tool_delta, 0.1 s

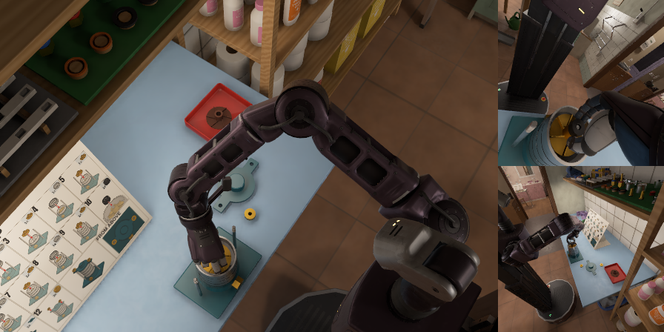R -65 1142 308, 0 100 1, 36 1 -93, 30, tips 13 18 104, 20 60 106, 5 60 106, -8 34 55, -18 33 50. Base. Camera 1305, 1 91 41, 100 -1 0

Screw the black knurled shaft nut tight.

R500500499499500500499t500500500i500500499m500500500r500500500l500500500 B500500500
